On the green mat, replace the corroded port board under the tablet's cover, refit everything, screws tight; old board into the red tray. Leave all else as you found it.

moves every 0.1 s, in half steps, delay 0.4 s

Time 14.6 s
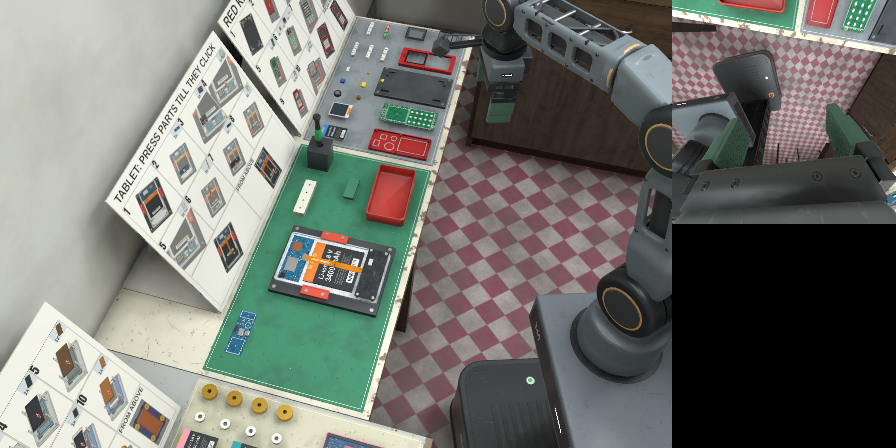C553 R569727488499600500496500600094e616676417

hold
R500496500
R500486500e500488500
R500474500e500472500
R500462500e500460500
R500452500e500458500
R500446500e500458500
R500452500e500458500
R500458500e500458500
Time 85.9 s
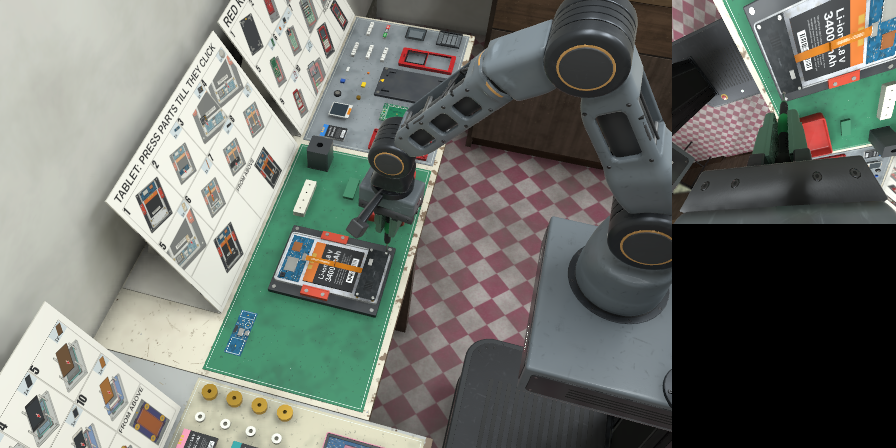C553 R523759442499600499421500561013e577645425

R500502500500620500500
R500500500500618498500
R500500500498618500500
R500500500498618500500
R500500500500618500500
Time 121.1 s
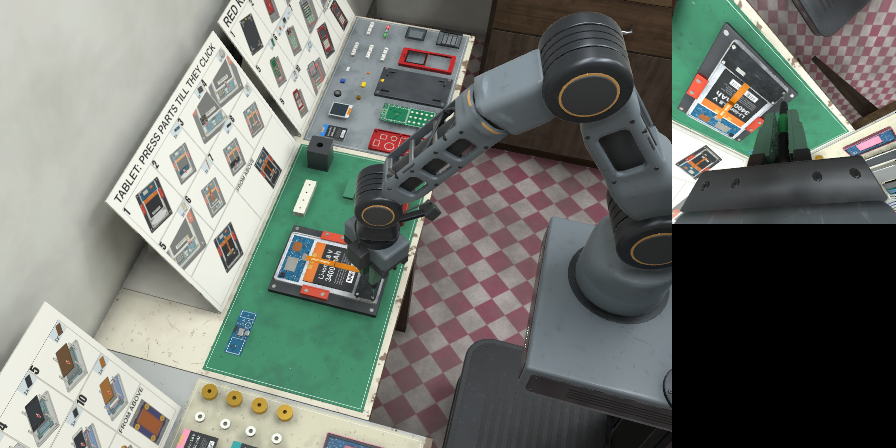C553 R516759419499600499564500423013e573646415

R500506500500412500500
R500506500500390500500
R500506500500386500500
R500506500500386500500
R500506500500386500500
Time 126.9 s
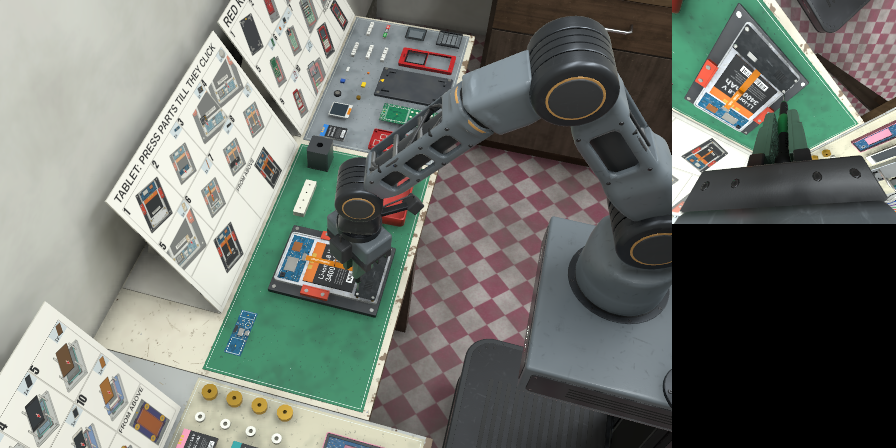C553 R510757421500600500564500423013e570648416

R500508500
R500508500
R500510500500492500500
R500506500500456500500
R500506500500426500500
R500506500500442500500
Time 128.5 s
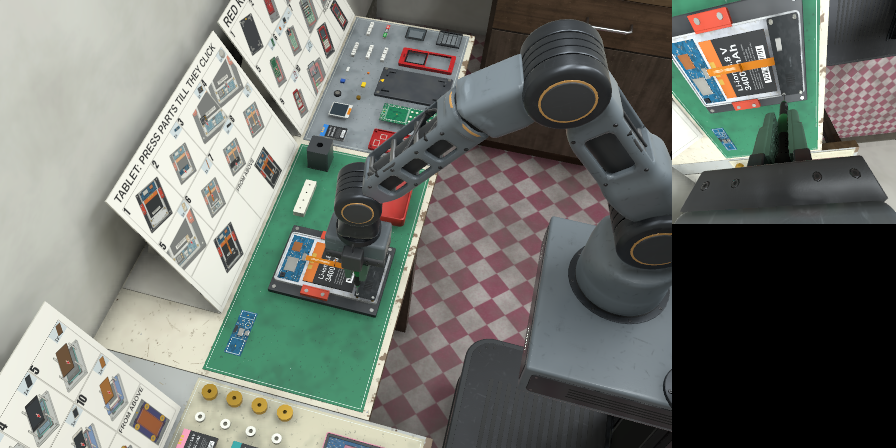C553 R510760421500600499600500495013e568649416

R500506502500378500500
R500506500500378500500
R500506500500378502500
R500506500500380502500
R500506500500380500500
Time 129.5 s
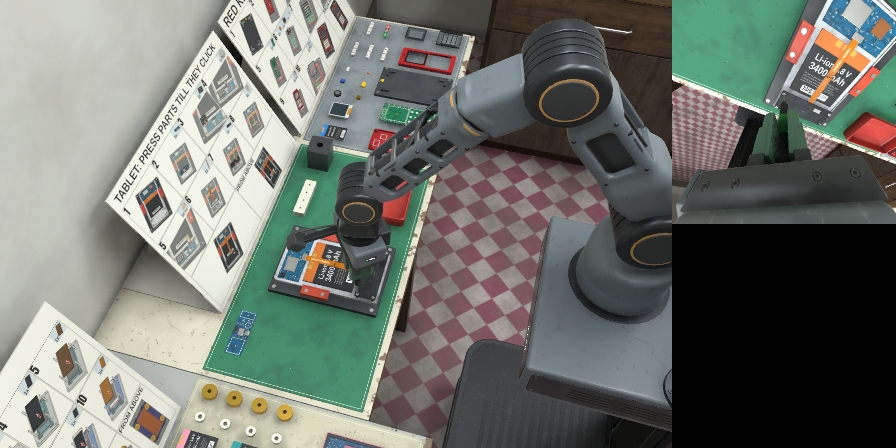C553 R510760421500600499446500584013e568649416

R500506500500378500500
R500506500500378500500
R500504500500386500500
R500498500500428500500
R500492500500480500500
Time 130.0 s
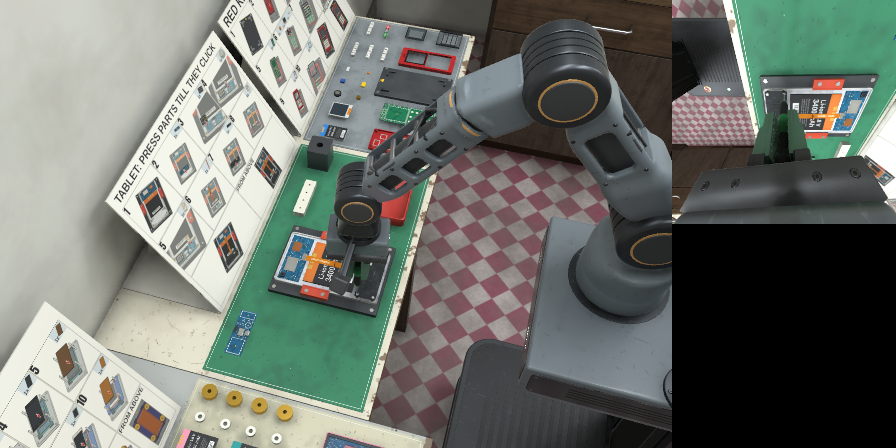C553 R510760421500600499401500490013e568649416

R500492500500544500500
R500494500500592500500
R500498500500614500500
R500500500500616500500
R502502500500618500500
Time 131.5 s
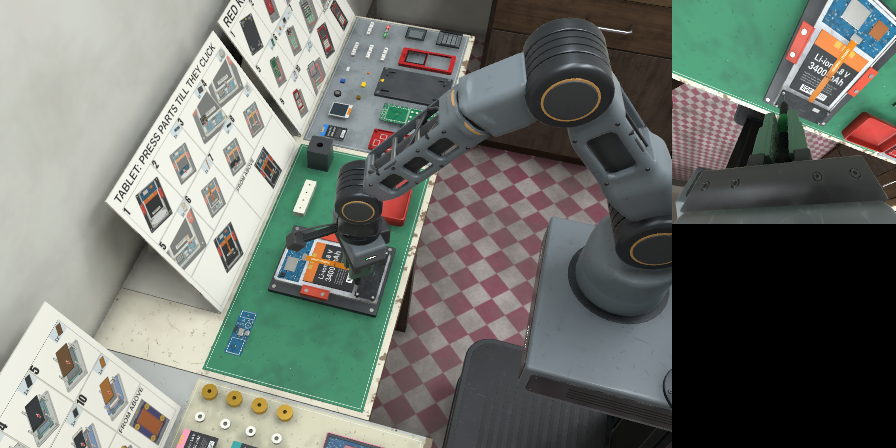C553 R510759421500600500485500599013e569649416

R500502500500618500500
R500500500500618500500
R500500500500618500500
R500500500500618500500
R500500500500620500500
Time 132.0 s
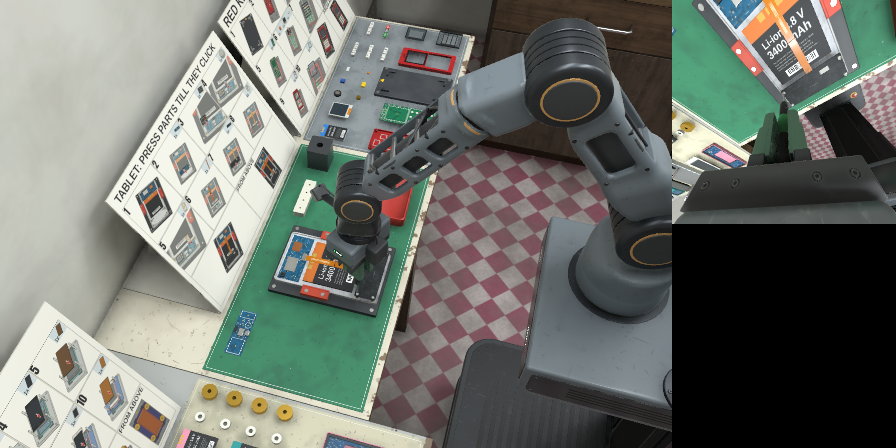C553 R510759421500600499581501559013e569649416

R500500500500620500500
R498500500500610500500
R500500500500570500500
R500500500
R500500500500504500500
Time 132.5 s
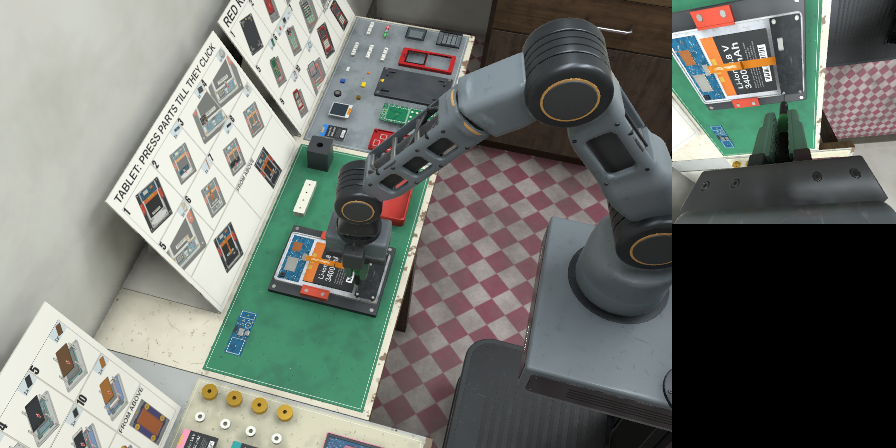C553 R510759421500600499590500455013e569649416

hold
hold
R500506500
R500510500500492500500
R500508500500452500500
R500506500500408500500
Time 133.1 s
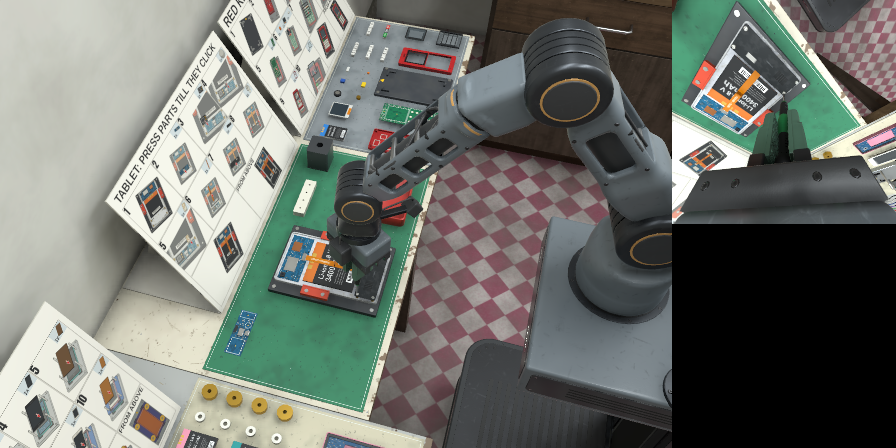C553 R510760421500600499564500423013e569649416

R500506500500386500500
R500506500500382500500
R500506500500380500500
R500506500500380500500
R500506502500380502500
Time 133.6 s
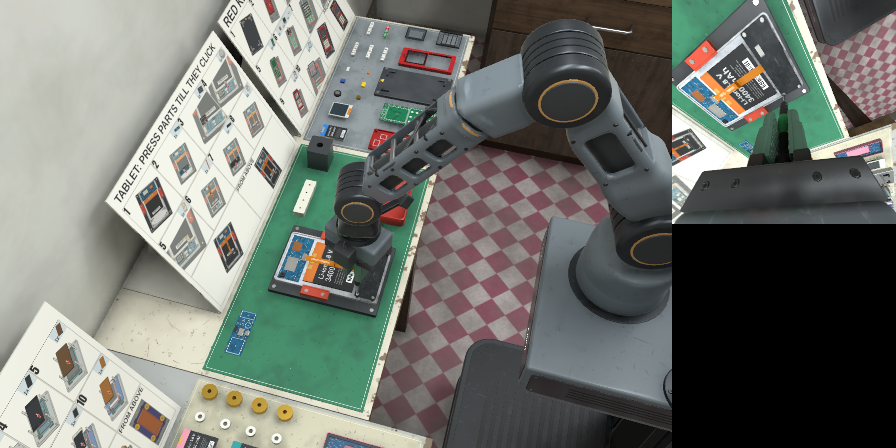C553 R510760421500600499590500457013e568649416

R500506502500380502500
R500506500500380500500
R500506500500380500500
R500506500500380500500
R500506500500380502500
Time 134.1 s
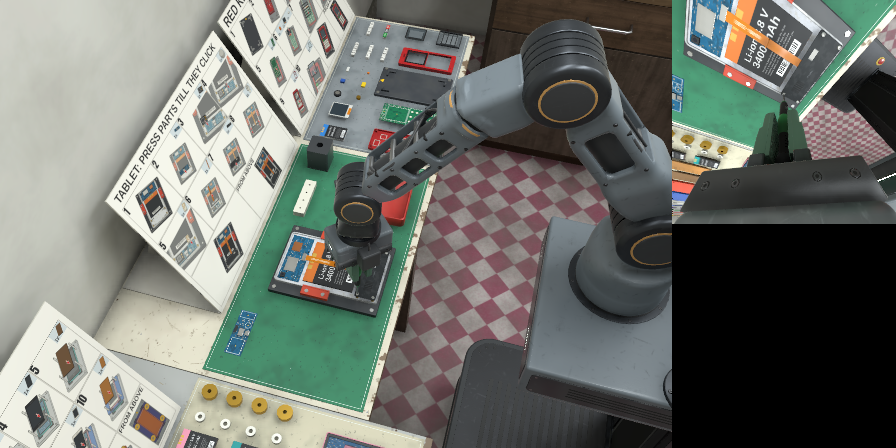C553 R510760421500600499580501560013e569649416

R500506500500380500500
R500506500500380500500
R500506500500380500500
R500506500500380502500
R500506500500380500500
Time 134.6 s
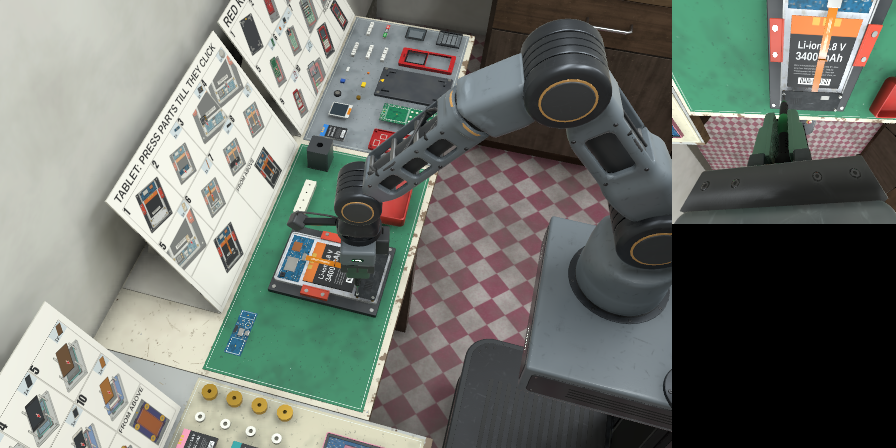C553 R510760421500600499484501599013e569649416

R500506500500380500500
R500506500500380500500
R500506500500378500500
R500506500500378500500
R500504500500388500500
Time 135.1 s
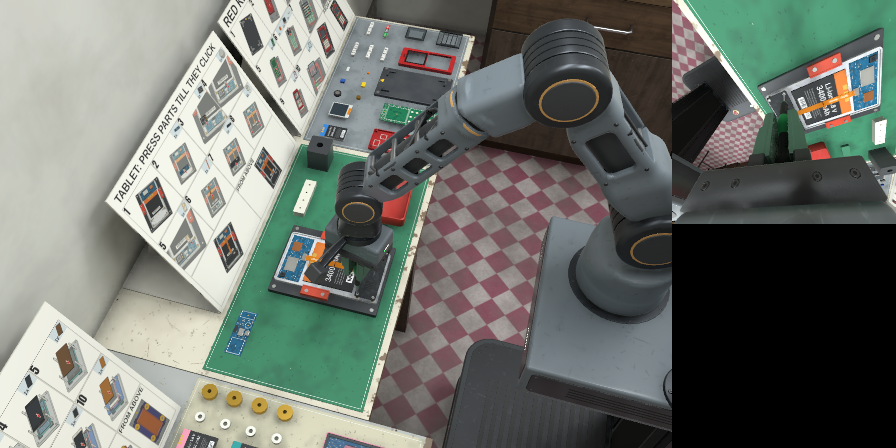C553 R510760421500600499405500532013e568649416

R500498500500430500500
R500492500500480500500
R502492500500542500500
R502494500500590500500
R500498500500614500500
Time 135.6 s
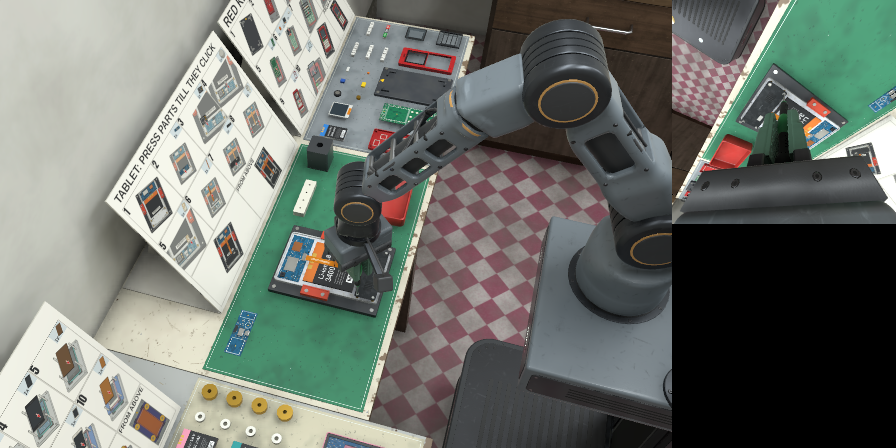C553 R510760421500600500424500436013e569649416

R500500500500618500500
R500502500500618500500
R500502500500618500500
R500500500500618500500
R500500500500618500500
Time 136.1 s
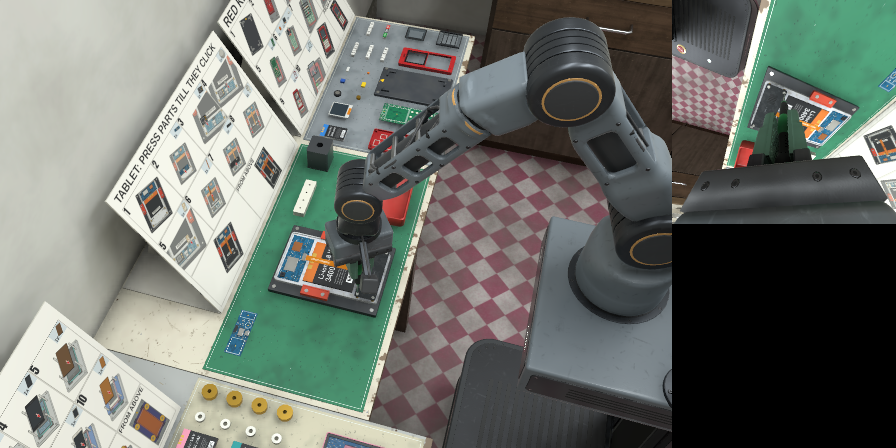C553 R510759421500600500400500491013e569649416

R500500500500618500500
R500500500498618500500
R500500500498620500500
R500500500500620498500
R500502500500618498500
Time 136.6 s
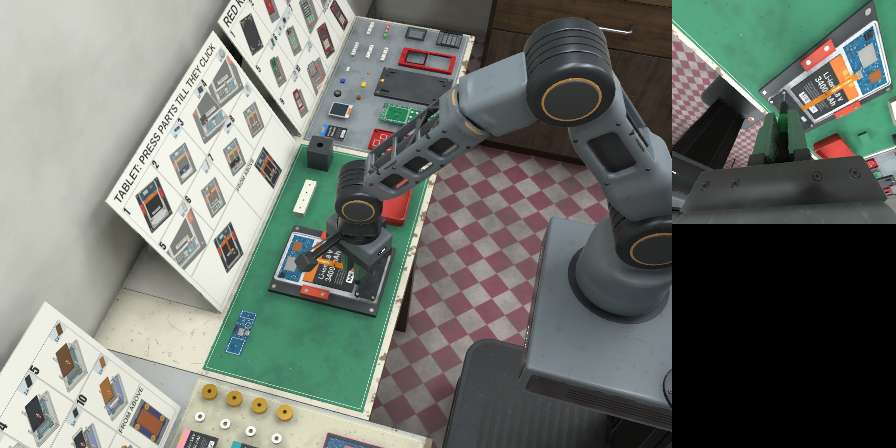C553 R510759421500600500445500584013e569649416

R500500500500618500500
R500500500500618500500
R500500500500618500500
R500502500500618500500
R500500500500620500500
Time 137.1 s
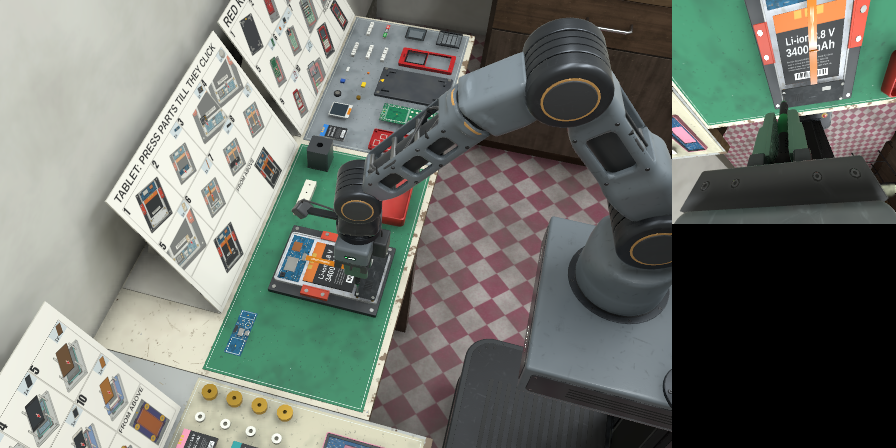C553 R510759421500600499548501587013e569649416

R500500500500620500500
R500500500500618500500
R500500500500618500500
R500500500500610500500
R498500500500570500500
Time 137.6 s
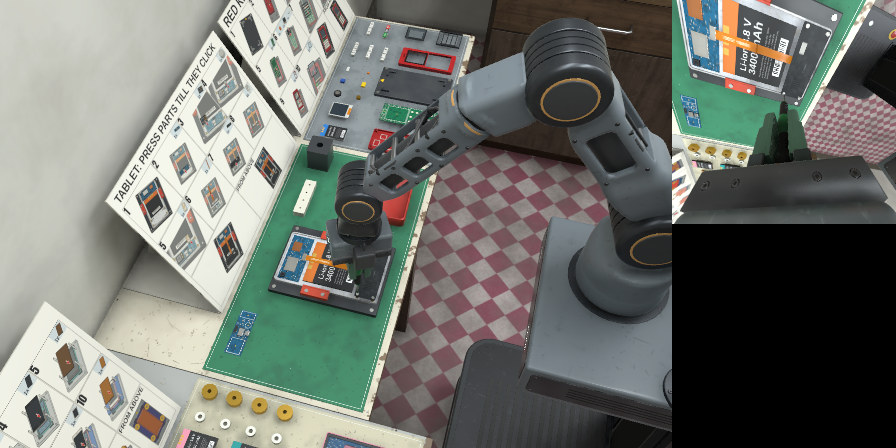C553 R510759421500600499600500498013e569649416

R500500500500528500500
hold
hold
R498504500
R498510500500492500500
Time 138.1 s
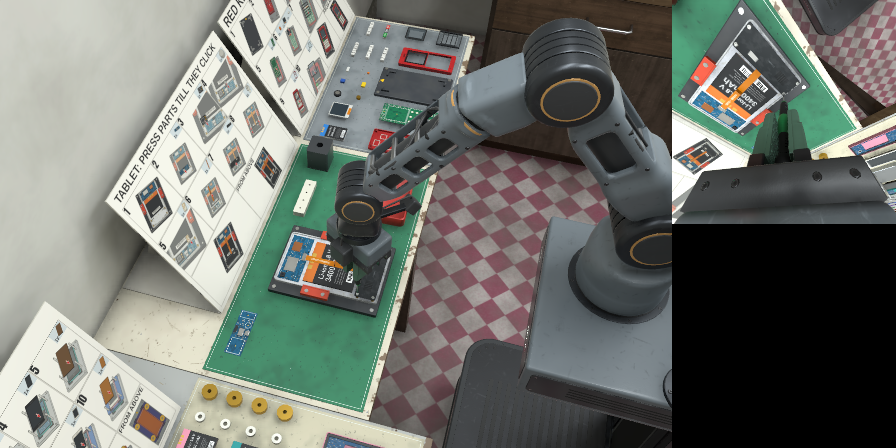C553 R510759421500600499564500423013e569649416

R500508500500452500500
R500506500500408500500
R500506500500384500500
R500506500500380500500
R500506500500380502500
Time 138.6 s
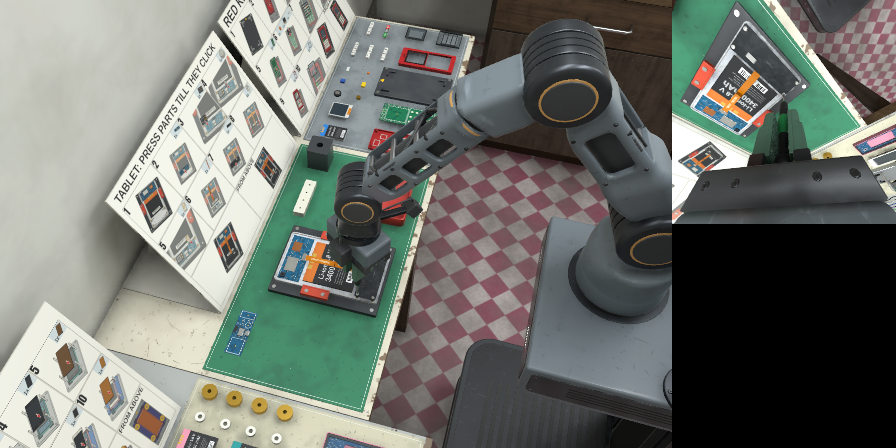C553 R510760421500600499568500426013e568649416

R500506500500380500500
R500506500500380500500
R500506500500380500500
R500506500500380502500
R500506500500380500500
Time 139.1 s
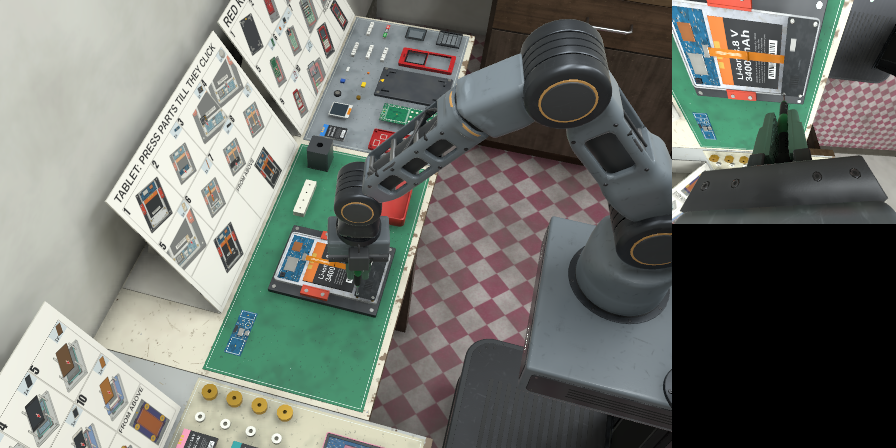C553 R510760421500600499598500521013e568649416

R500506500500380500500
R500506500500380500500
R500506500500380500500
R500506500500380500500
R500506500498380500500
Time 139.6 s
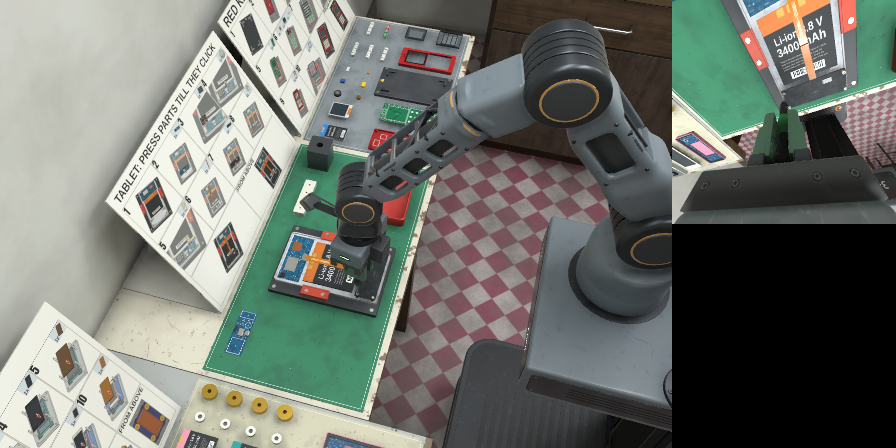C553 R510760421500600499527500596013e568649416

R500506500498380500500
R500506500500380500500
R500506500500380502500
R500506500500380502500
R500506500500380500500
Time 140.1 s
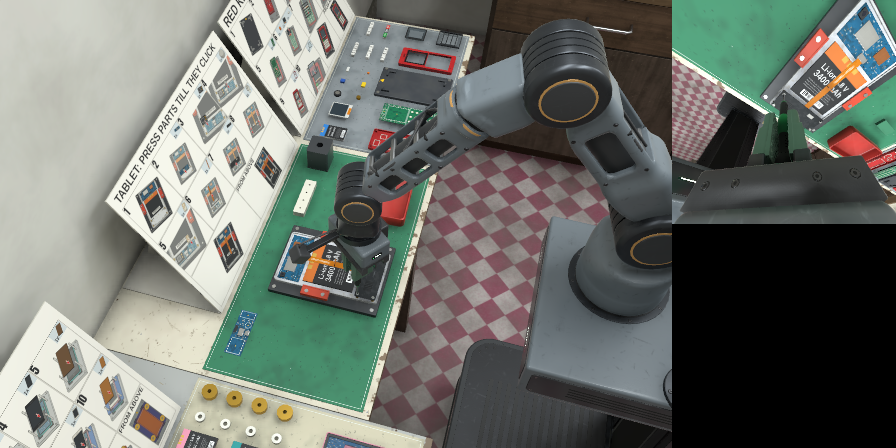C553 R510760421500600499428501569013e568649416

R500506500500380500500
R500504500500386500500
R500498500500428500500
R500492500500480500500
R500492500500542500500
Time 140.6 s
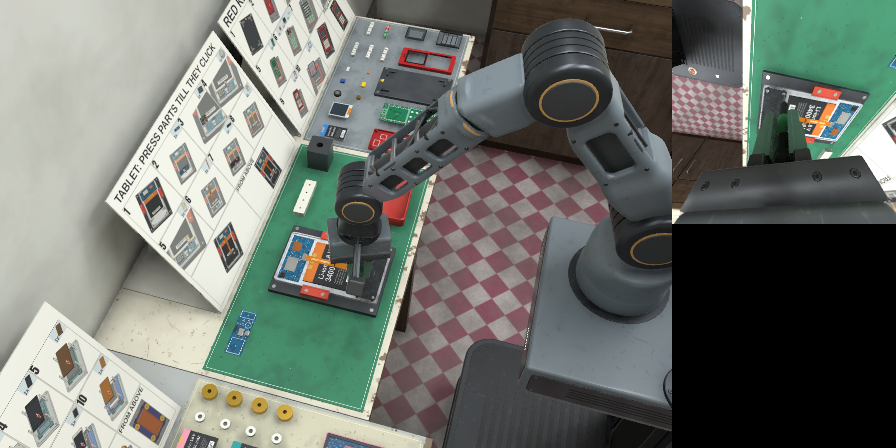C553 R510760421500600499405500468013e569649416

R500494500500590500500
R500498500500614500500
R500500502500618500500
R502502501500618500500
R500502500500618498500
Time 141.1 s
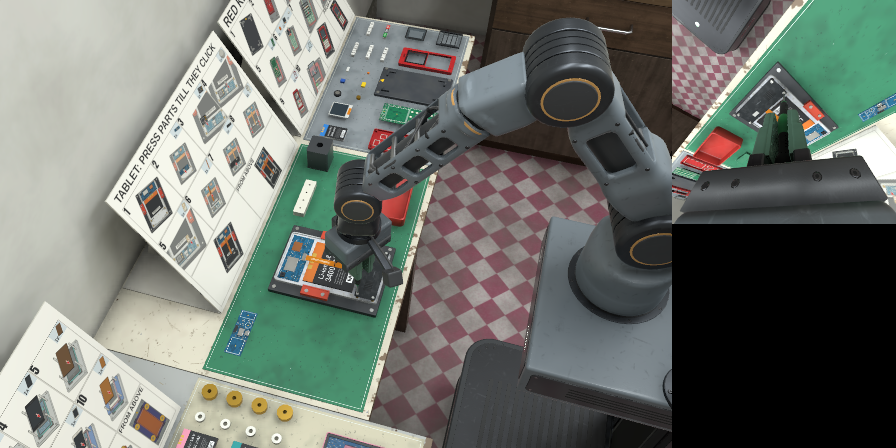C553 R510759421500600499413500450013e569649416

R500500498500618498500
R500500498500618500500
R500500500500620500500
R500500500500620500500
R500500500500618500500
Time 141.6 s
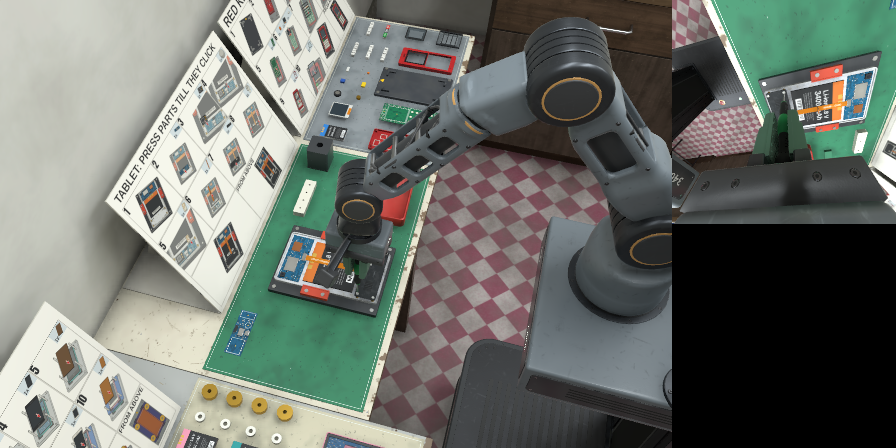C553 R510759421500600499415501553013e569649416

R500500500500618500500
R500500500500618500500
R500500500500618500500
R500500500500618500500
R500500500500618500500
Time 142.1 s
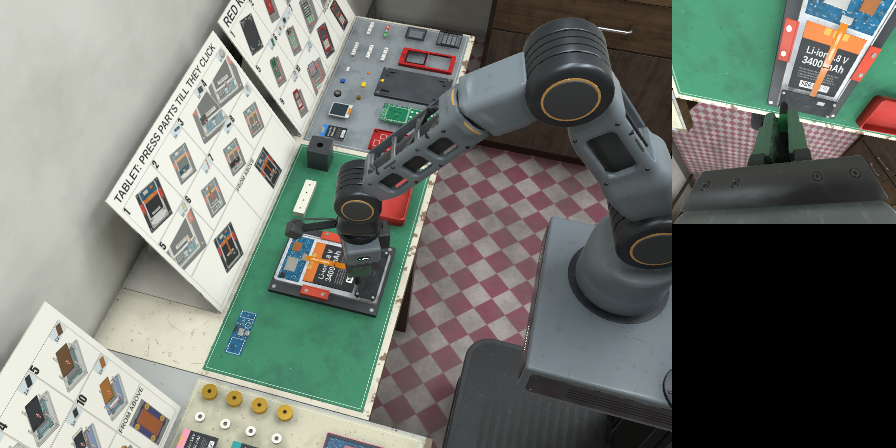C553 R510759421500600499507501600013e569649416

R500502500500618500500
R500502500500620500500
R500500500500620500500
R500500500500618500500
R500500500500618500500
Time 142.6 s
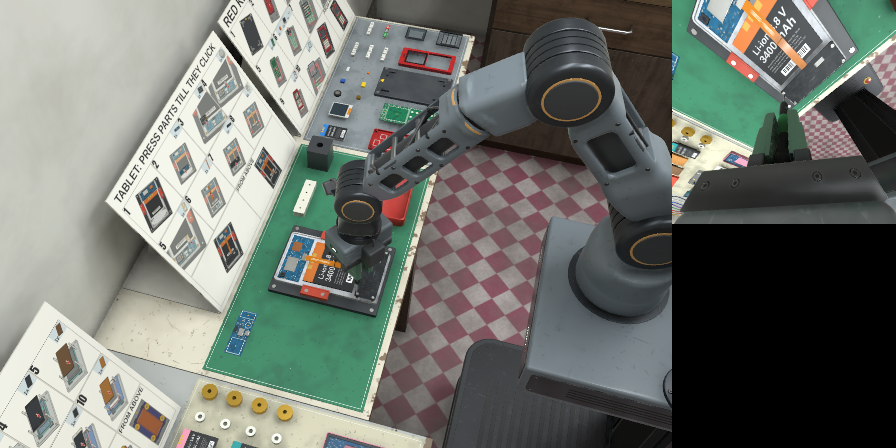C553 R510759421500600500592500540013e569649416

R500500500500612500500
R500500500500570500500
R500500500500526500500
hold
hold
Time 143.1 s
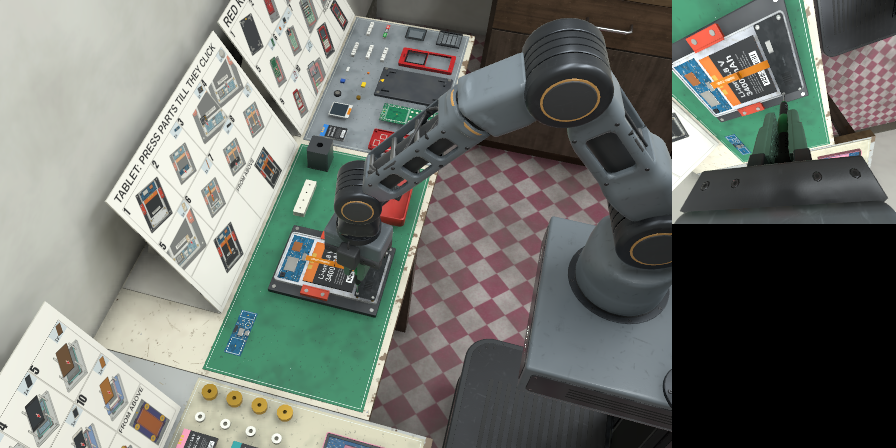C553 R510759421500600499578500438013e569649416

R500504500
R500510500500492500500
R498508500500452500500
R500506500500408500500
R500506500500386500500
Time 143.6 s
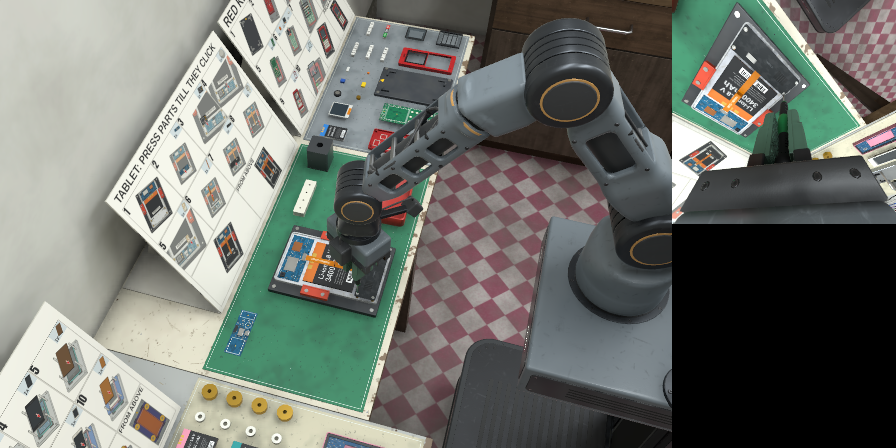C553 R510759421500600499564500423013e569649416

R500506500500382502500
R500506500500380500500
R500506500500380500500
R500506502500380500500
R500506502498380500500
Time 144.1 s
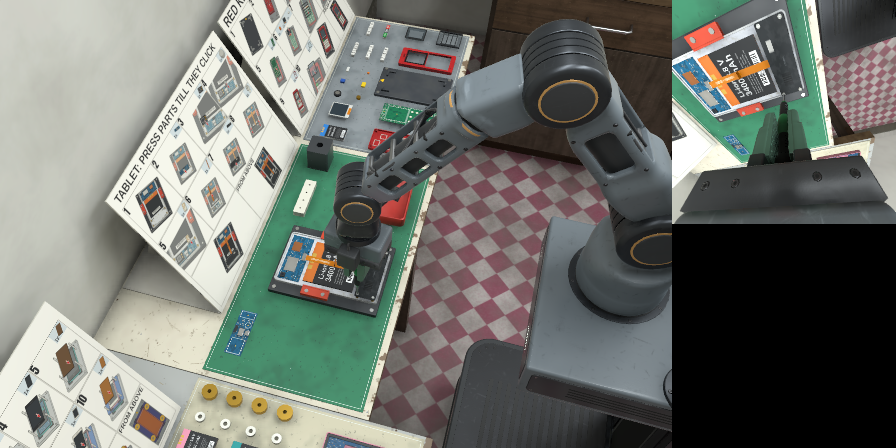C553 R510760421500600499597500477013e568649416

R500506500500380500500
R500506500500380502500
R500506500500380502500
R500506500500380500500
R498506500500378500500
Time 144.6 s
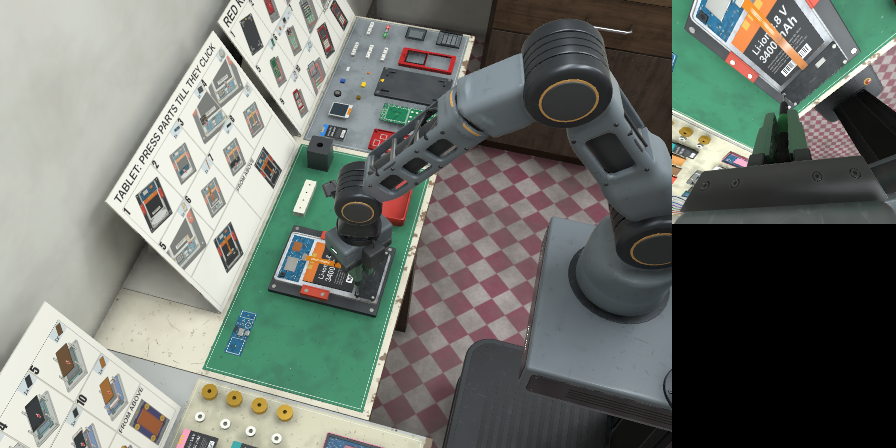C553 R510760421500600499565501576013e569649416

R500506500500380500500
R500506500500380502500
R500506500500380502500
R500506500500380500500
R498506500500380500500
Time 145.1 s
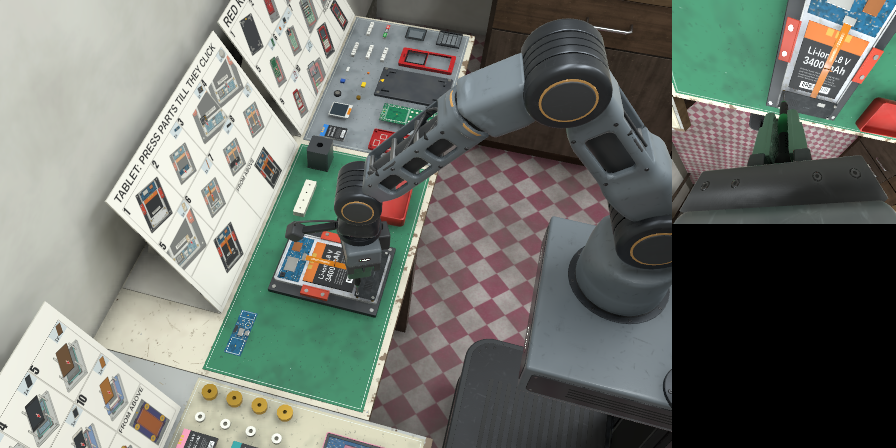C553 R510760421500600499463501593013e568649416

R500506500500380500500
R500506500500380500500
R500506500500380500500
R500504500500388500500
R500498500500428500500
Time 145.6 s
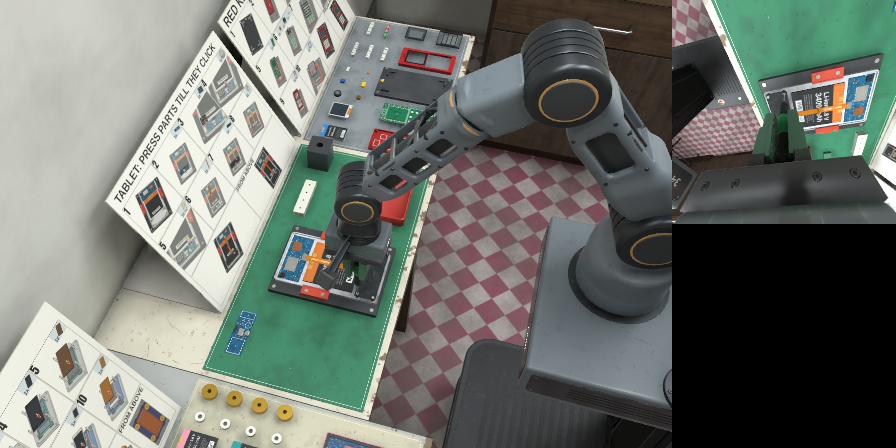C553 R510760421500600499401500511013e569649416

R500492500500480500500
R500492500500542500500
R500494500500590500500
R500498500500614500500
R500500500500618500500
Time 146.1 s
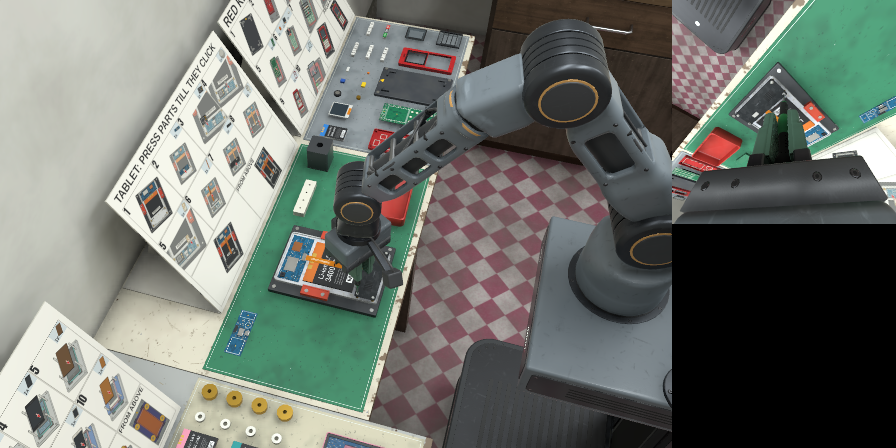C553 R510760421500600500426500432013e569649416

R502502500500618500500
R500500500500618500500
R500500500500618500500
R500500500500618500500
R500502500500620500500
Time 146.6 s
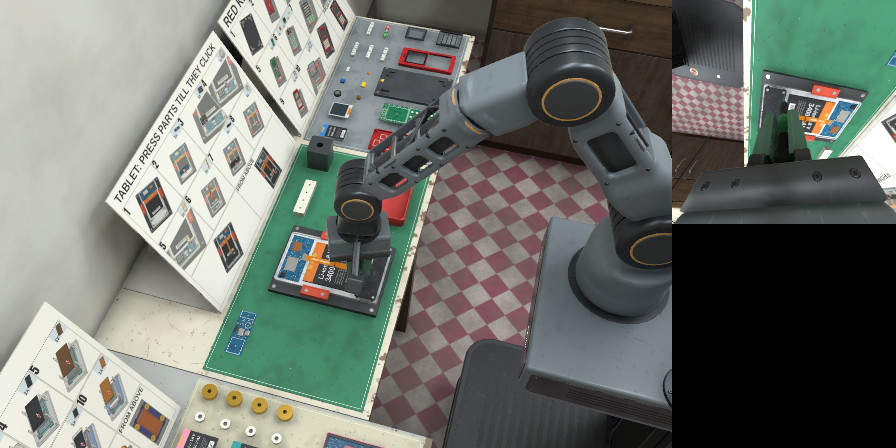C553 R510759421500600499401500512013e569649416

R500500500500620500500
R500500500498618500500
R500500500498618500500
R500500500500618498500
R500500500500618498500
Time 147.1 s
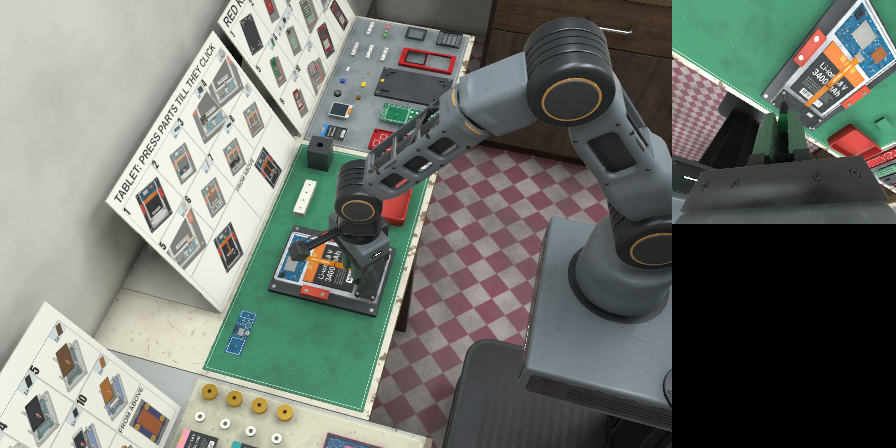C553 R510759421500600500465500594013e569649416

R500500500500618500500
R500502500500620500500
R500500500500620500500
R500500500500618500500
R500500500500618500500
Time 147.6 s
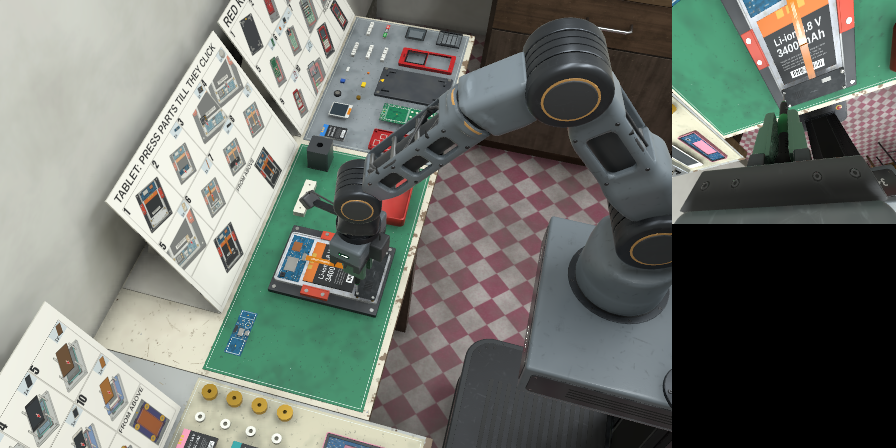C553 R510759421500600499566501575013e569649416

R500500500500618500500
R498500500500618500500
R500500500500610500500
R500500500500572500500
R500500500500528500500
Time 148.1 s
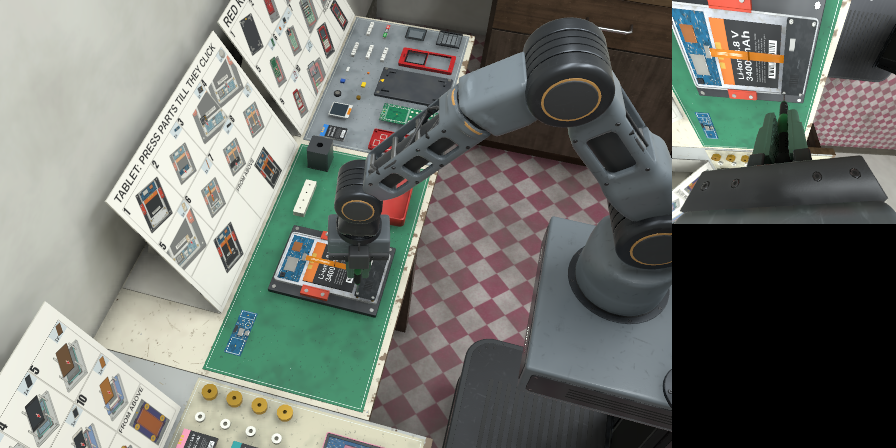C553 R510759421500600499597500476013e569649416

hold
hold
R500506500
R500510500500492500500
R500508500500452500500
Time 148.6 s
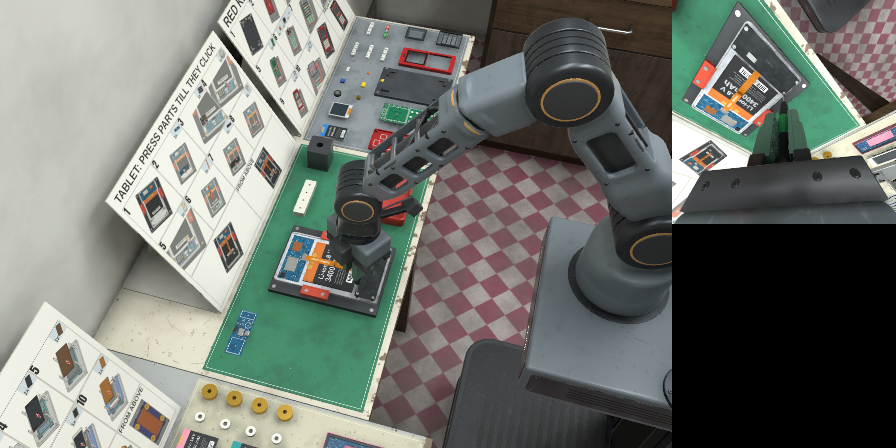C553 R510759421500600499563500423013e569649416

R500506500500408500500
R500506500500386500500
R500506500500380500500
R500506500500380502500
R500506500500380500500
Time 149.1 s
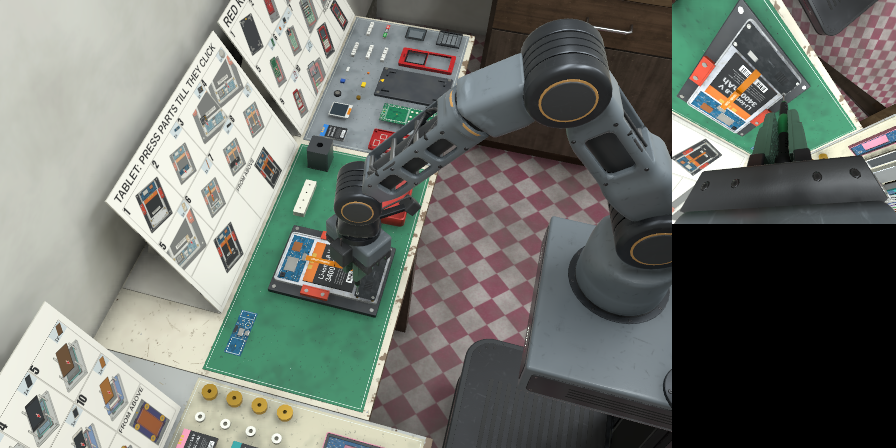C553 R510760421500600499579500439013e568649416

R500506500500380500500
R500506500500378500500
R500506502500378502500
R500506500500380500500
R500506500500380500500
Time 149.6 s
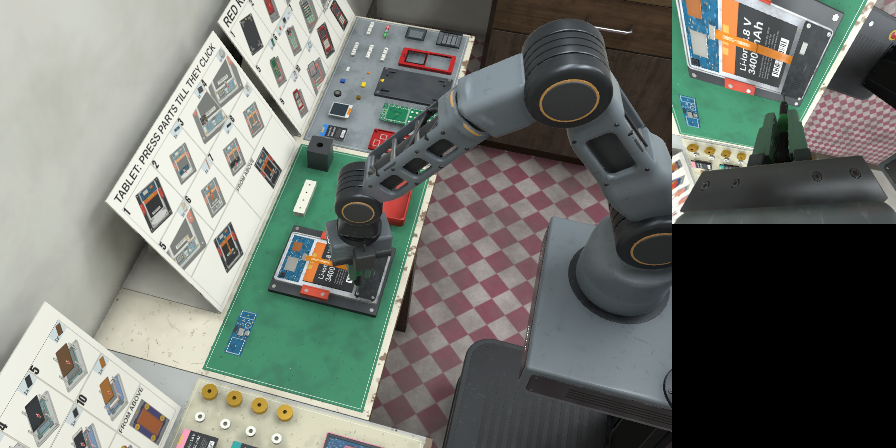C553 R510760421500600499591500541013e569649416

R500506500500380500500
R500506500500380500500
R500506500500380500500
R500506500500378500500
R500506500500380500500
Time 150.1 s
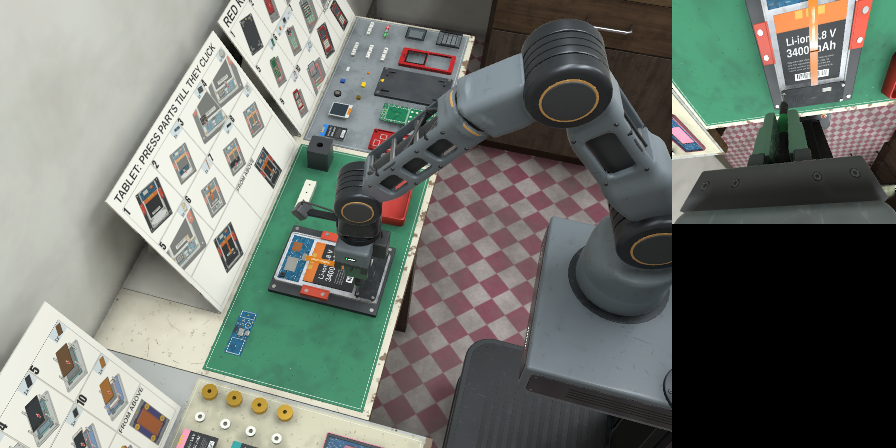C553 R510760421500600499506501600013e569649416

R500506500500380500500
R500506500498380500500
R500506500498380500500
R500506500500380500500
R500506500500380502500
